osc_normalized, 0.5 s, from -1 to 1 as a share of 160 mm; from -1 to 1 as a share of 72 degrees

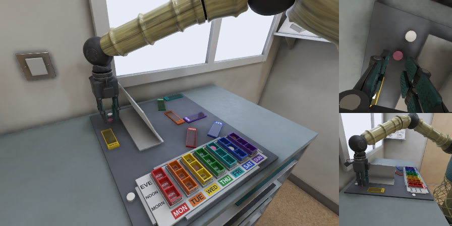R 946 -39 50, 0 0 -100, -30 -95 0, 30. Base. Camera 447 229 398, 52 -67 -53, -77 -64 4

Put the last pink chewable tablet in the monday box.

[0.003, -0.006, -0.121, 0.000, 0.000, 0.000, 0.46, 0.000, 0.000, 0.000]
